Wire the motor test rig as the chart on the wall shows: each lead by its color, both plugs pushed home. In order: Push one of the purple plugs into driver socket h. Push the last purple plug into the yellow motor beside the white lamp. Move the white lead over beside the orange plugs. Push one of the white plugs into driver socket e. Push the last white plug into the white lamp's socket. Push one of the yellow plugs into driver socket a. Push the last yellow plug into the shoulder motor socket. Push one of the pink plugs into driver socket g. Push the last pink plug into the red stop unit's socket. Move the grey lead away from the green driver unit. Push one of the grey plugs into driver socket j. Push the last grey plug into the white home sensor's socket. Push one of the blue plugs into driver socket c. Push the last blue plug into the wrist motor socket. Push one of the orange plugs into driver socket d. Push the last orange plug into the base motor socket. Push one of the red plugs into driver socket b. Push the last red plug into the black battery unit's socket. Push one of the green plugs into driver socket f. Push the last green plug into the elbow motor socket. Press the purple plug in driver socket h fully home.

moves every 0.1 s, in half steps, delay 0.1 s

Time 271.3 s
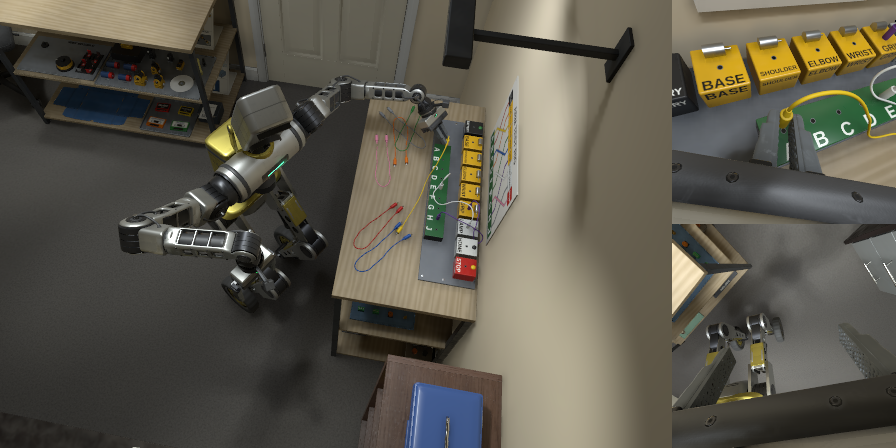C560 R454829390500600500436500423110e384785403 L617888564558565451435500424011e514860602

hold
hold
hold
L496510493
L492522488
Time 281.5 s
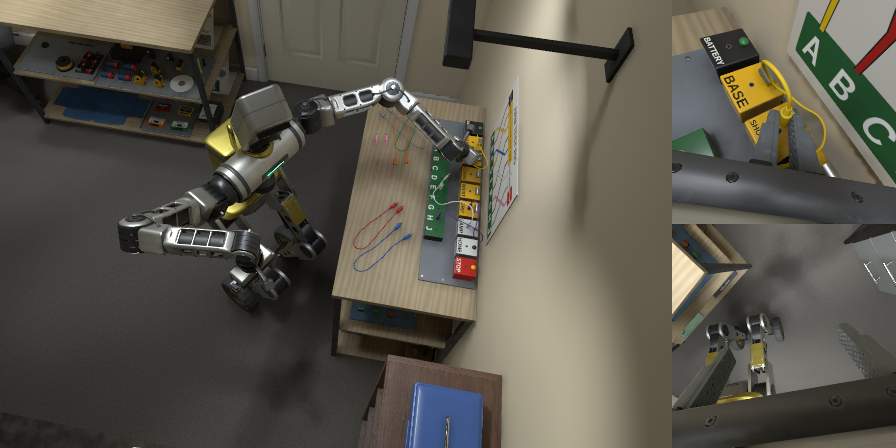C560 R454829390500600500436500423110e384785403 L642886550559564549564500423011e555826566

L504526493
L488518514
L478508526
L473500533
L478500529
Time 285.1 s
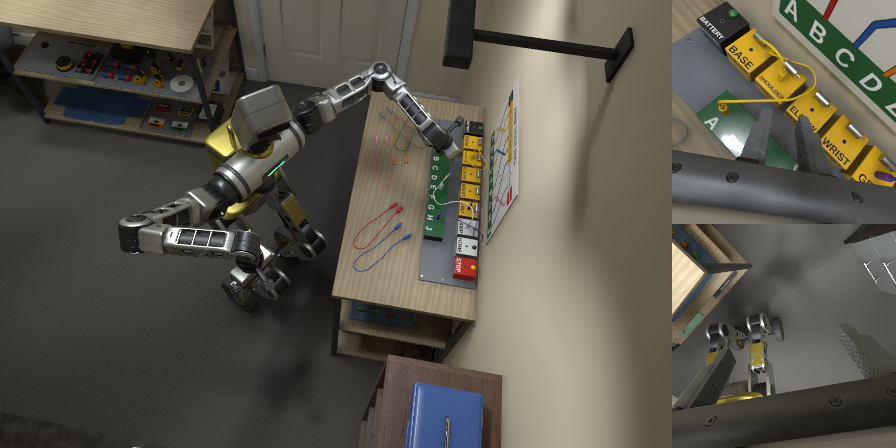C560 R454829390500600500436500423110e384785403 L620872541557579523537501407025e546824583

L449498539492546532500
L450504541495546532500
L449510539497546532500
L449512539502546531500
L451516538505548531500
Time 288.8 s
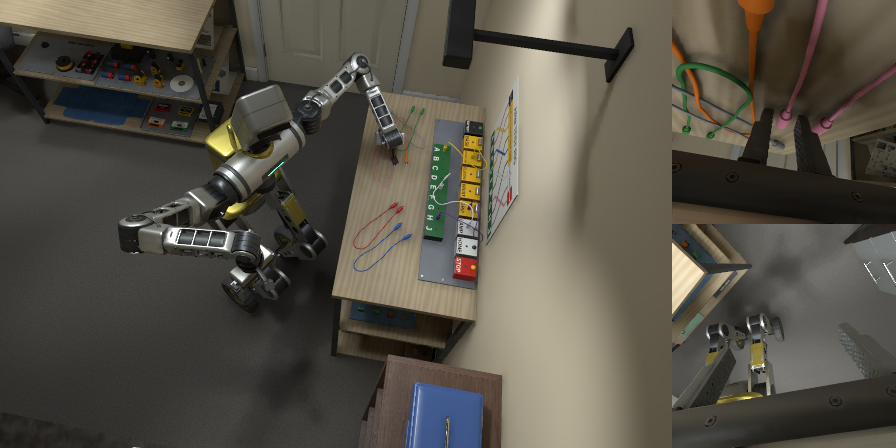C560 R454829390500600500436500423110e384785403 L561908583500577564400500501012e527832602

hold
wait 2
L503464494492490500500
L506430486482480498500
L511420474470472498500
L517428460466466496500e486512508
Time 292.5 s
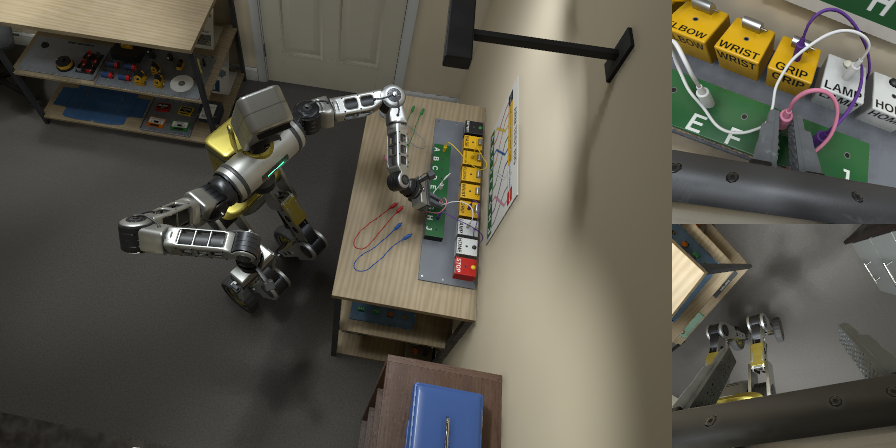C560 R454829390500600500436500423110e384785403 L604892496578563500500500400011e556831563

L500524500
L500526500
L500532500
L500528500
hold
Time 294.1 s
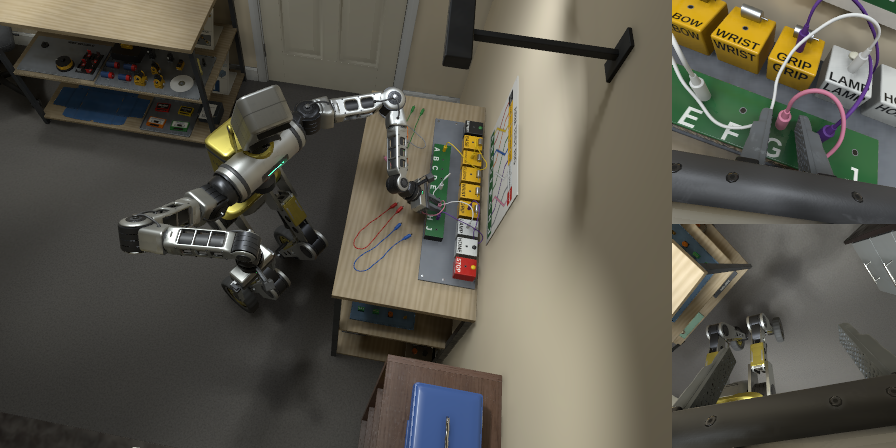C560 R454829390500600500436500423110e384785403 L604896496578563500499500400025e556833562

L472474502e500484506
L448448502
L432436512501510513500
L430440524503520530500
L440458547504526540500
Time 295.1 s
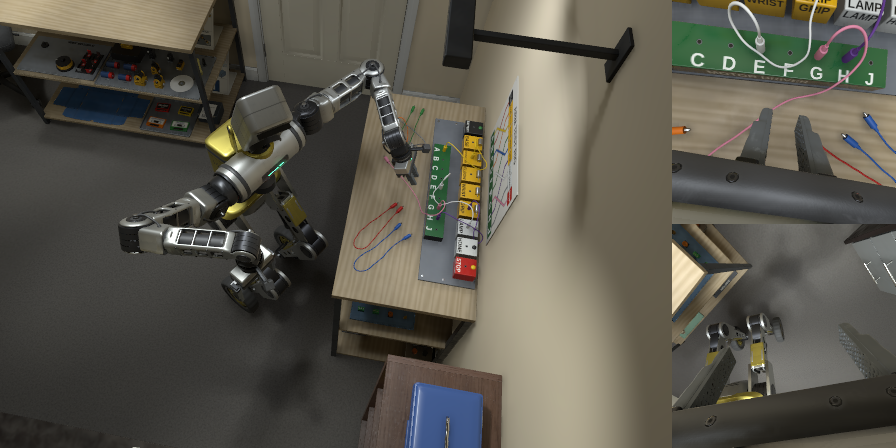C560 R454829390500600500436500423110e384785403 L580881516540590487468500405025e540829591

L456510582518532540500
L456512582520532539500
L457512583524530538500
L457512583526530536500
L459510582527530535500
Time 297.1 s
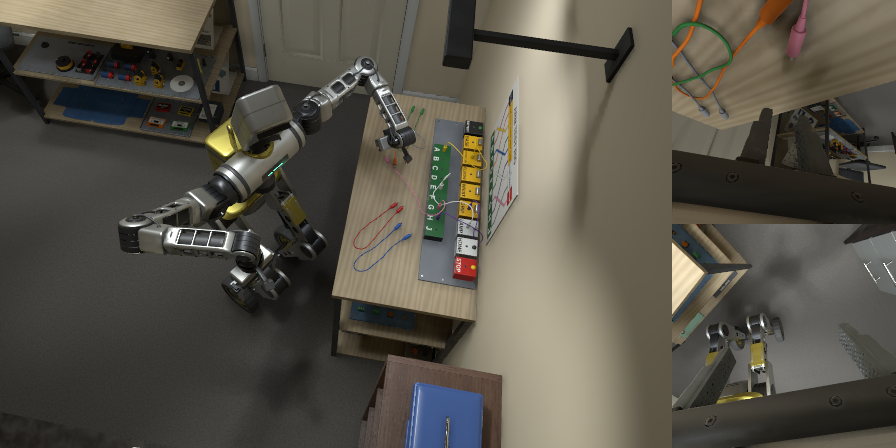C560 R454829390500600500436500423110e384785403 L554893565471579554412500453025e533831597

L511502479506498503500
hold
L501500499
hold
L502506496500502500496
L515534481499500499500
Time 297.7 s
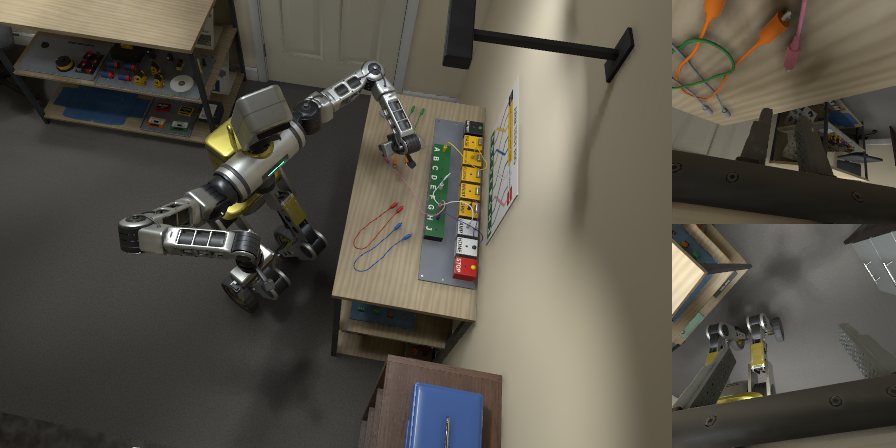C560 R454829390500600500436500423110e384785403 L556893561469576557412500452025e539831591

L525562466
L521560472
L506542489
L500530500
L500524500
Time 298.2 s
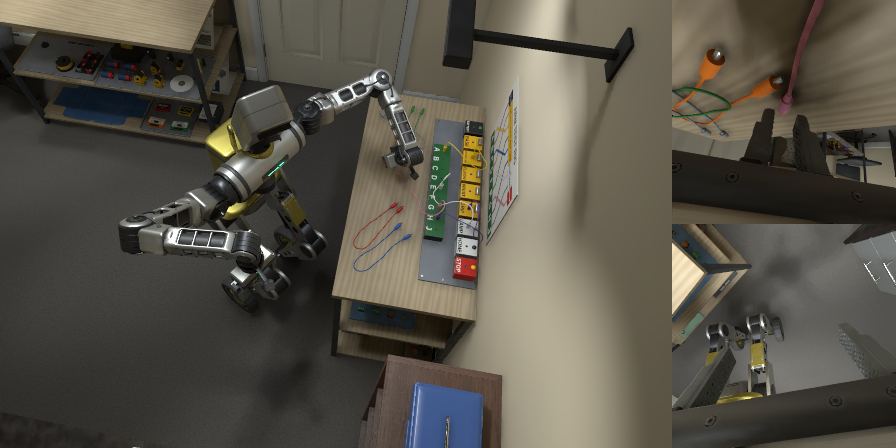C560 R454829390500600500436500423110e384785403 L560903556469576557412500452021e546832583

L500516500
hold
hold
hold
L500500500499500499478
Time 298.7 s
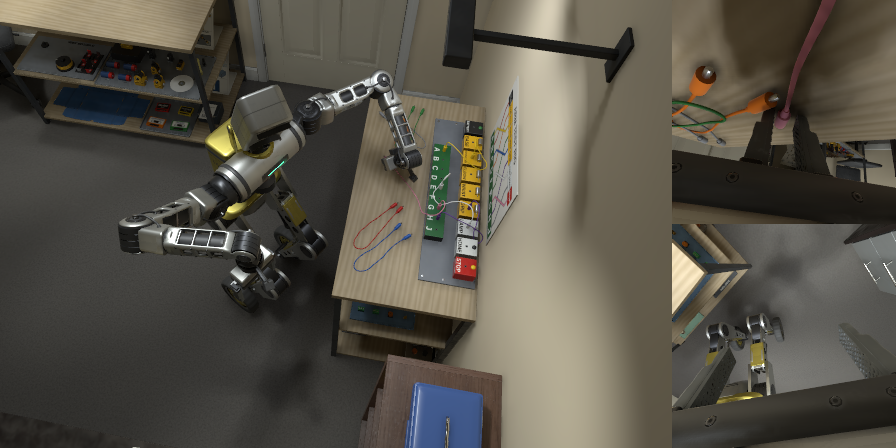C560 R454829390500600500436500423110e384785403 L560908556470577556412500452021e546833582

hold
hold
hold
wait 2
L505460490494494497500
L512420475485490492500
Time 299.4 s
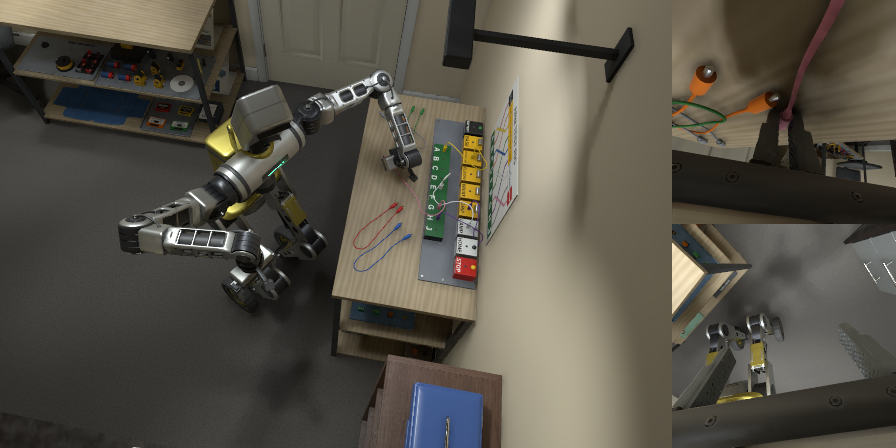C560 R454829390500600500436500423110e384785403 L560907556470577556412500452011e546833583

L524404450475484485500
L537410425468478480500
L549422403465476478500
L555436389466474475500e521476467
L558450380467474471500e527474459
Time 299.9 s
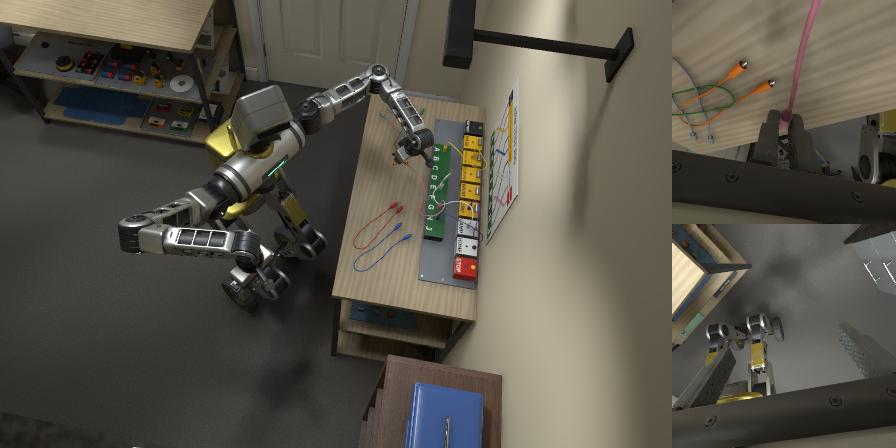C560 R454829390500600500436500423110e384785403 L569884538477593528422500437011e544829585

L560460376467476468500e526478457
L561470375467476468500e527484450
L564474372470476468500e526482446
L565480374472476466500
L565482374473476465500
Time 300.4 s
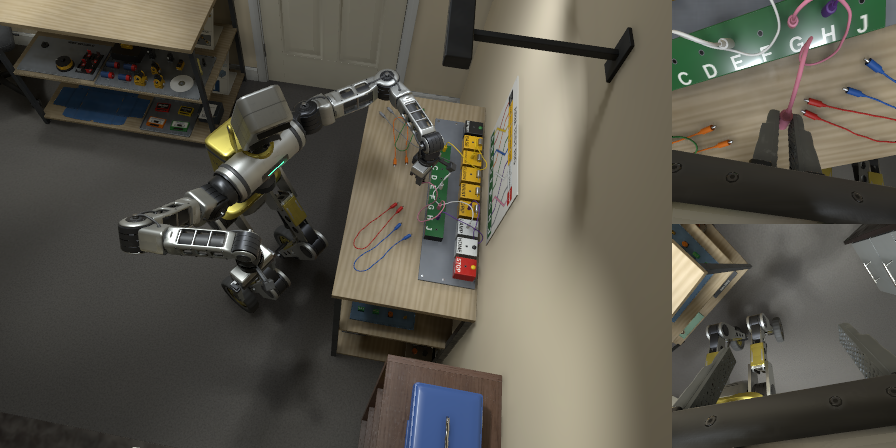C560 R454829390500600500436500423110e384785403 L584875508499600501437500422011e552823572

L565486374476476462500
L564488372477474461500
L564492372479476460500
L564494375479476460500e512496404
L565498376482476460500e505500394
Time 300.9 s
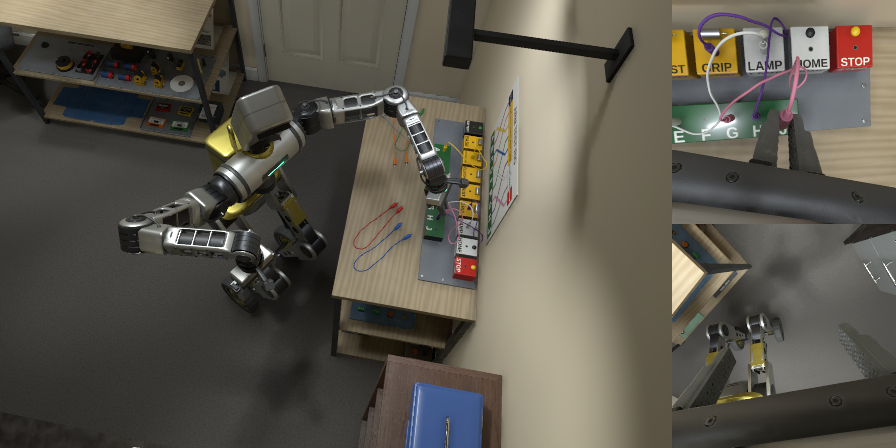C560 R454829390500600500436500423110e384785403 L603871471538591483458500409011e558821551

L564504378485476457500e497510382
L561524383487476457500e488526372
L555544394489478459500e476542375
L540564425491484467500e475552400
L523574457495490477500e477552431
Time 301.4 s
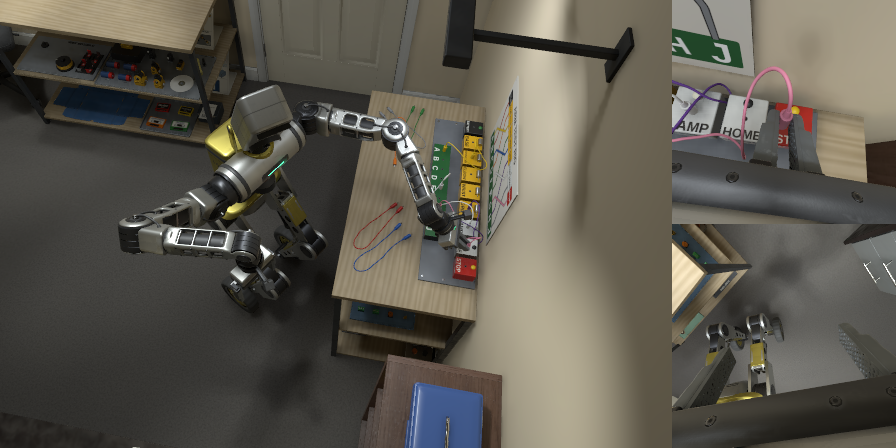C560 R454829390500600500436500423110e384785403 L619876442570570485479500402011e556825520

L509552483498494489500
L502524496500498494500
hold
hold
hold
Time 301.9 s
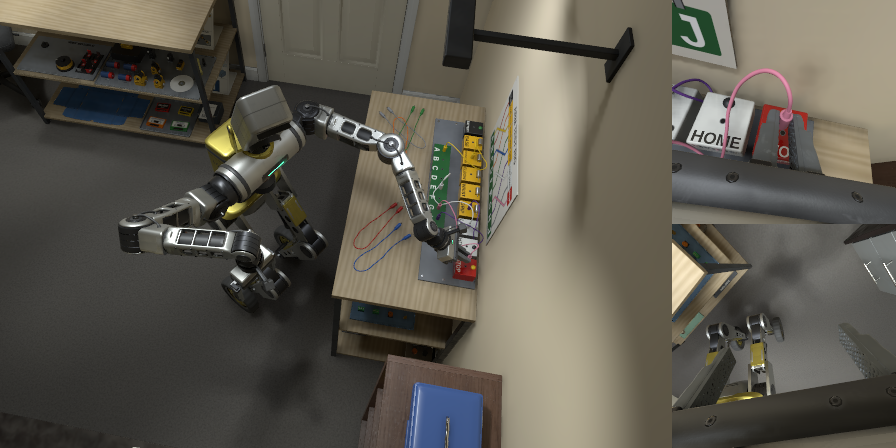C560 R454829390500600500436500423110e384785403 L621885438576563487483500402011e553832510

hold
hold
L501500501
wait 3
L499512493499500499500
L499524487499500496500
L498528489
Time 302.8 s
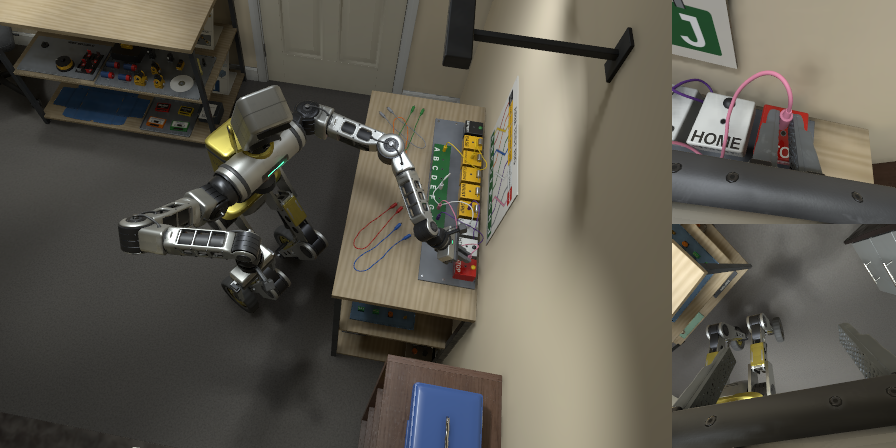C560 R454829390500600500436500423110e384785403 L621885438576563487483500402011e553833510

L499524496
L500520500
L501524501
L500526500
L499532501500500500500
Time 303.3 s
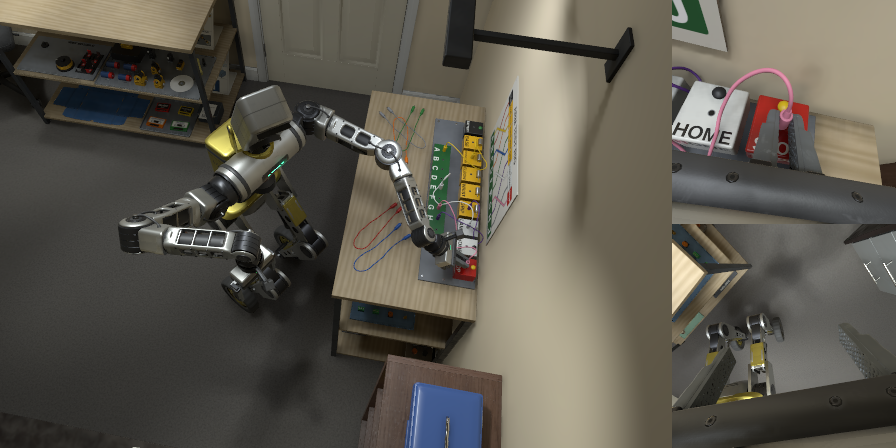C560 R454829390500600500436500423110e384785403 L621892436578562486483500402011e551836507

L500530500
hold
hold
L499508501
L499498501
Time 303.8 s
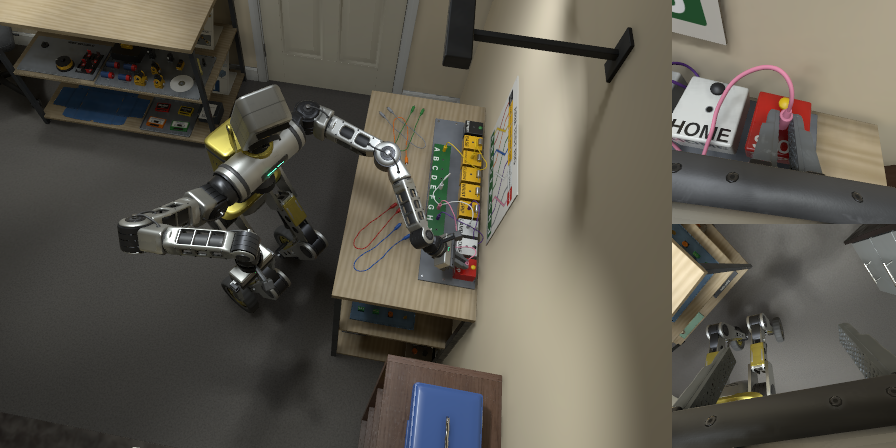C560 R453829390500600500436500423110e384785403 L621893436579560486483500401011e551838507

L499496501
hold
hold
L499496501500500500510
L499496501500500500508
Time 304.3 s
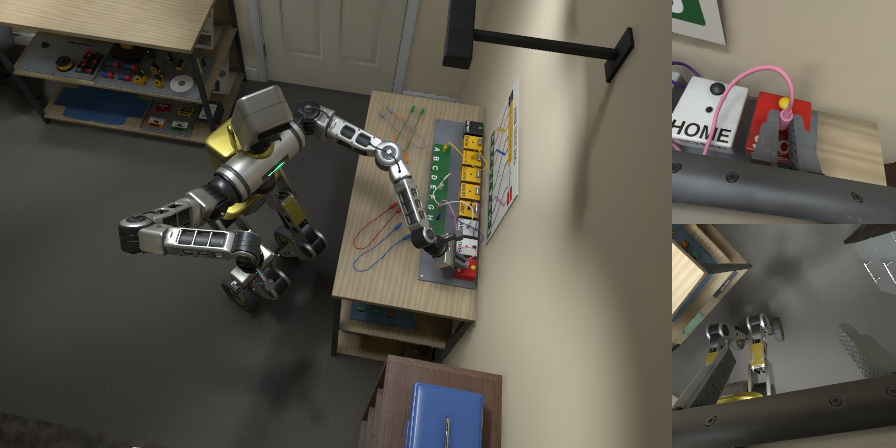C560 R454829390500600500436500423110e384785403 L621893436577562486482500402011e551837507

hold
hold
L486484502
L456458508
L429434514501500501500
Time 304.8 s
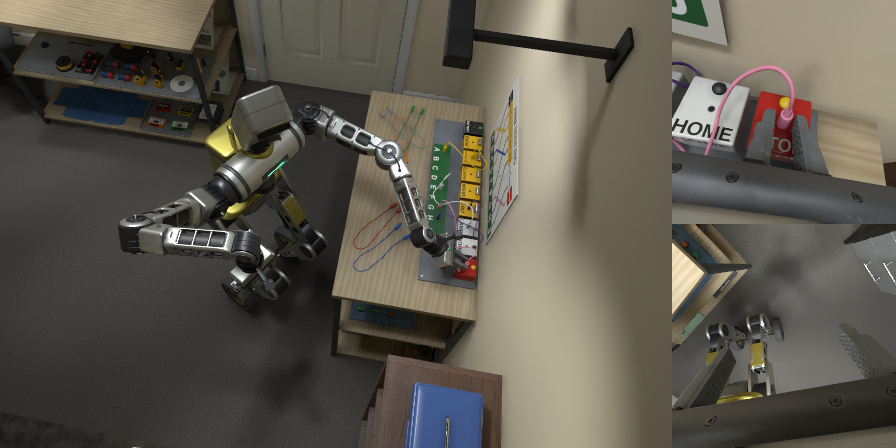C560 R454829390500600500436500423110e384785403 L620892437577562486482500402019e552836508

L413422518501502504500
L408428533502504511500
L410446562504504519500e518450578
L415468587506506521500e517460591
L421482603506506521500e512472604
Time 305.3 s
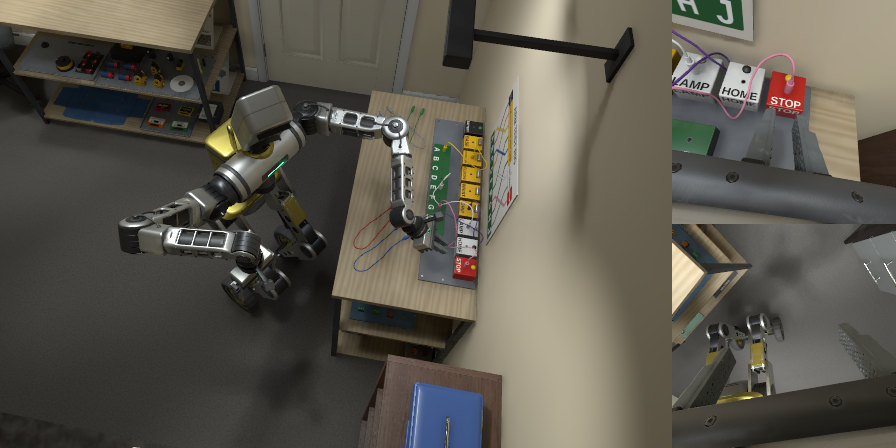C560 R454829390500600500436500423110e384785403 L598875445573567485480500402019e557823524

L432494612506506524500e506486615
L443502618506506524500e497496617
L457510624508506523500e487502624
L471514628508506523500
L485518631509508524500
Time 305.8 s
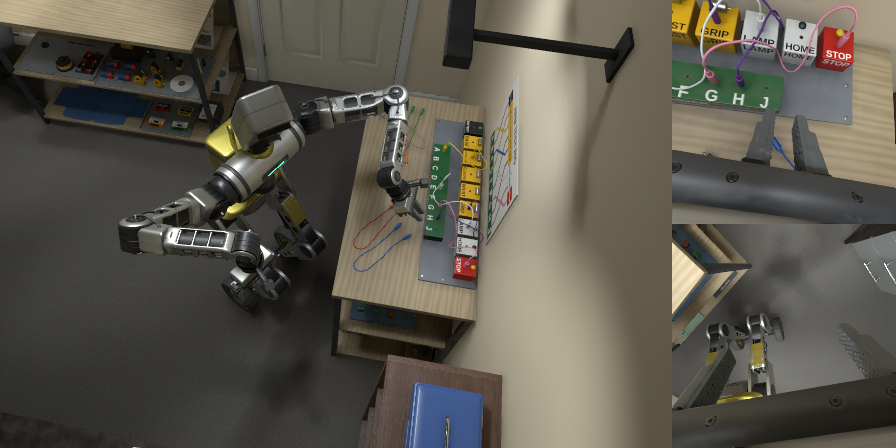C560 R454829390500600500436500423110e384785403 L581873474557581484474500403019e557819554

L497524631509508524500
L505526629508506523500
L515528628508506523500
L519528627509508522500
L524528625508508520500
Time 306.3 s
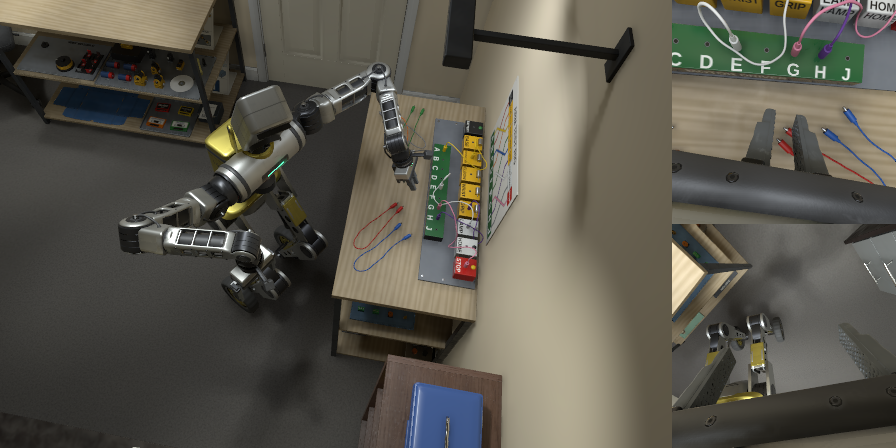C560 R454829390500600500436500423110e384785403 L580878509538591487468500405019e543827586

L524528625508506520500
L524528625509506522500
L524526625511506520500
L527524625511508520500e467512523
L527526625511508520500e480510513
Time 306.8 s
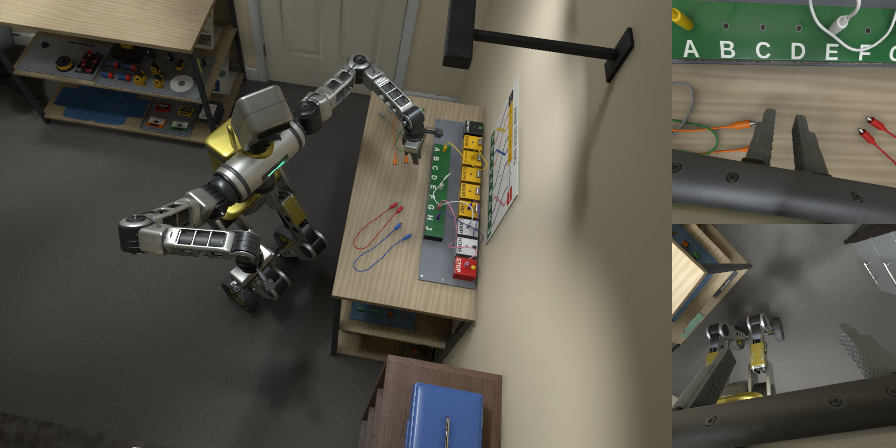C560 R454829390500600500436500423110e384785403 L586886542519598492462500408019e528832601

L527530623511508520500e491506505
L522544606511506517500
L517560574508506514500
L510554543505504509500
L505528517
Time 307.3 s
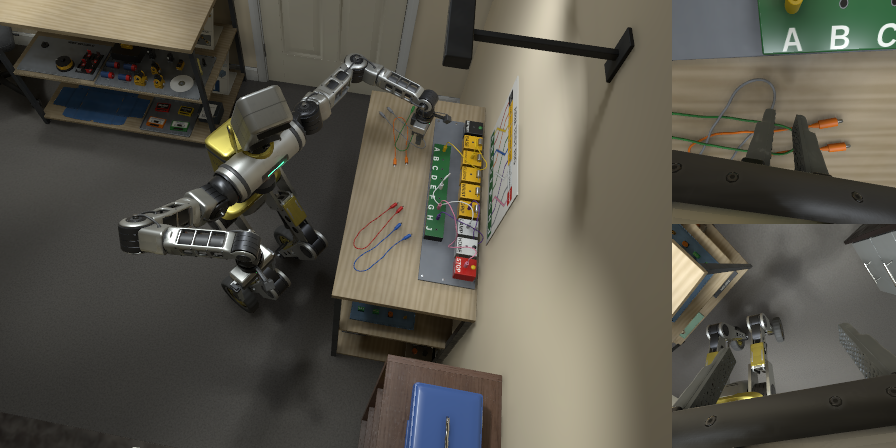C560 R454829390500600500436500423110e384785403 L592896571502600498456499410019e526833602

L501506504
hold
hold
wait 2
L500498497
hold
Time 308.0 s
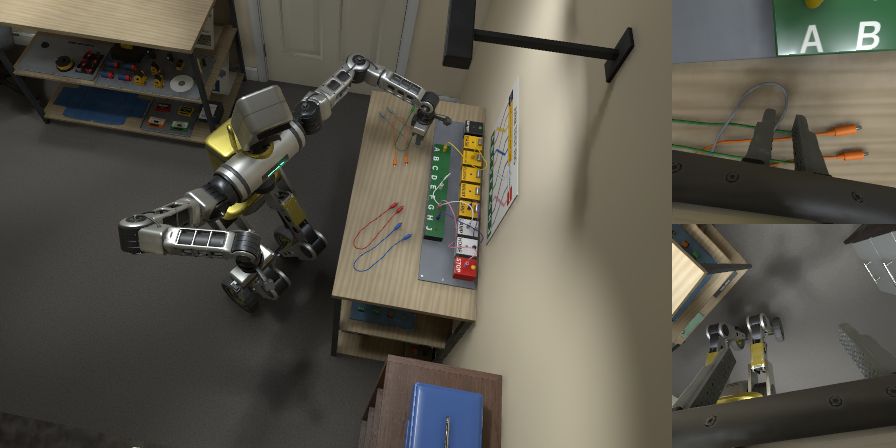C560 R454829390500600500436500423110e384785403 L592900573500600500455500410019e527833602

L500498497
hold
hold
L500526497500494500500
L499548496501488501500
L499552499501490501500
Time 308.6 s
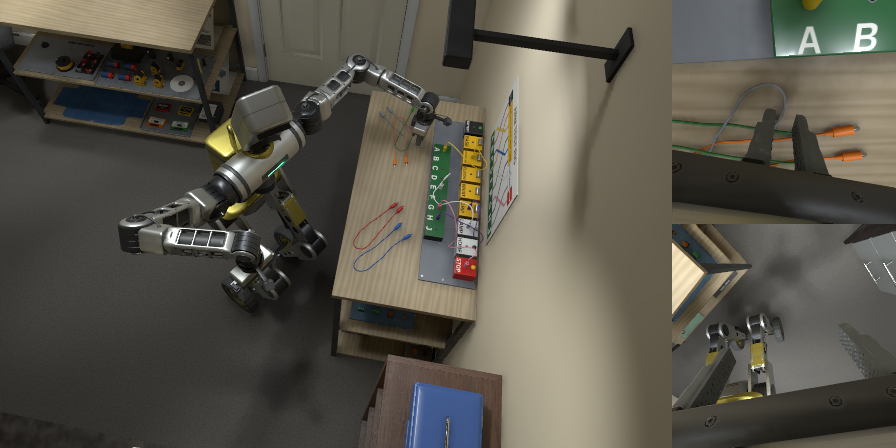C560 R454829390500600500436500423110e384785403 L592901572501600500457500410019e527833601

L499538501
L500520500
hold
hold
hold
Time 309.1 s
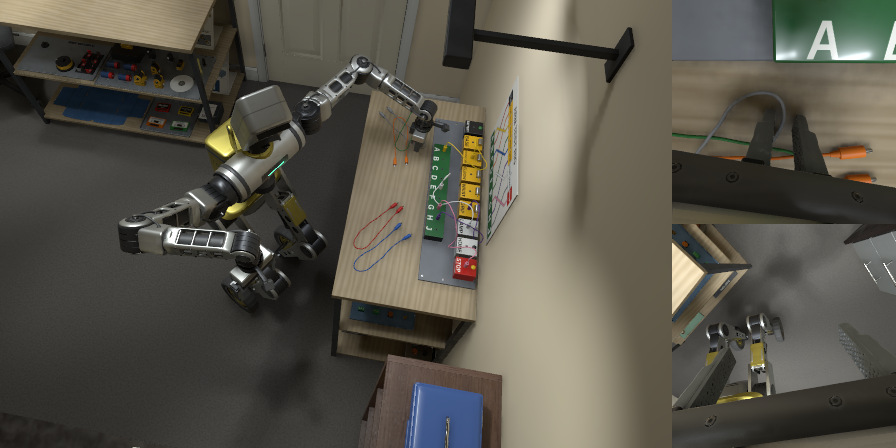C560 R454829390500600500436500423110e384785403 L592909572500600500461500408019e529832600

L500504500499500499481
hold
L500504500
hold
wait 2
L499474501500500500500
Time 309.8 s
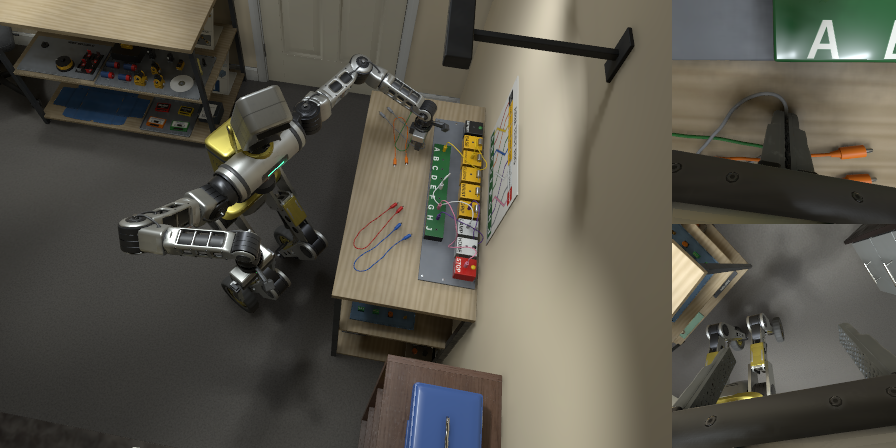C560 R454829390500600500436500423110e384785403 L592909572500600500461500408002e529832600

L497442506
L490408515e471510519
L481390526e464514523
L473384536e467512520
L469384543e471510516
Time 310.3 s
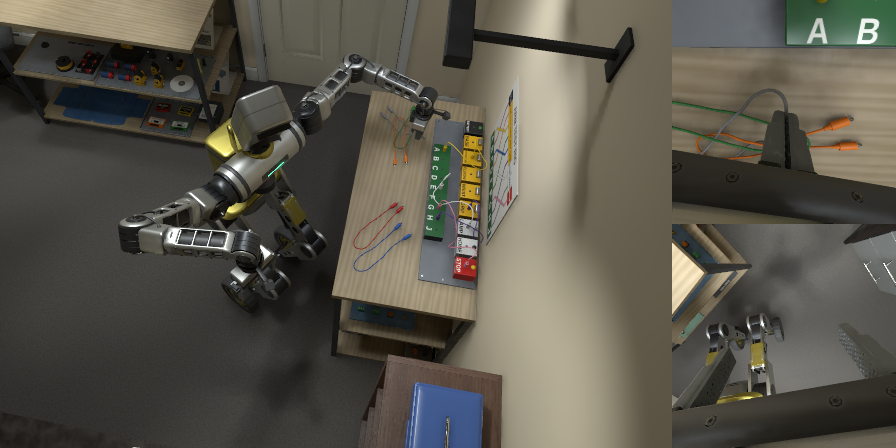C560 R454829390500600500436500423110e384785403 L590895574501600500461500408002e523834604

L466384548e478504512
L464386550e477486513
L466392545e485468511
Re500500500 L470398539e490460507
Re499500501 L476408530e488448505
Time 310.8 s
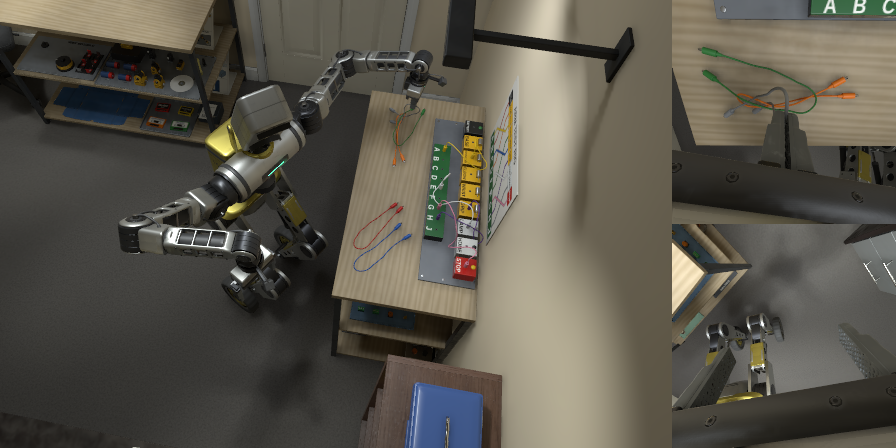C560 R454829390500600500436500423110e384785403 L581862587501600500461500408002e516833608

L482418525e486432502
L487426518e486430499
L491432511e487434495
L494438508e490442493
L497456503e493460493
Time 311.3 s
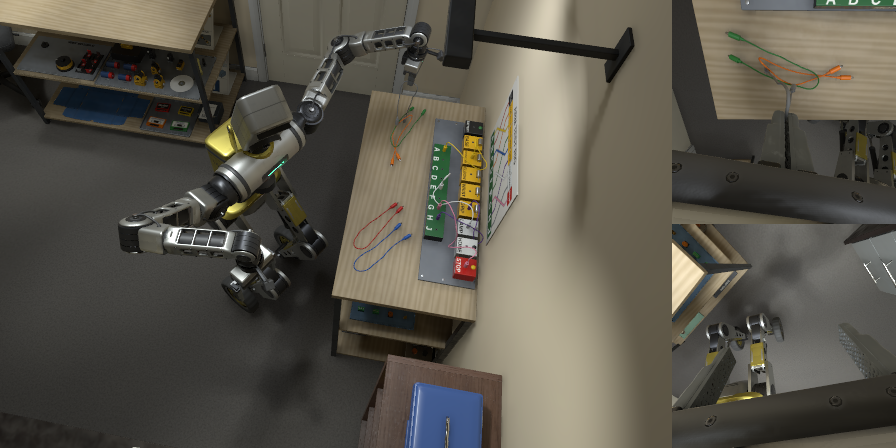C560 R454828390500600500436500423110e384785403 L576840593500600500461500408002e513816608

L500480500
hold
hold
hold
hold
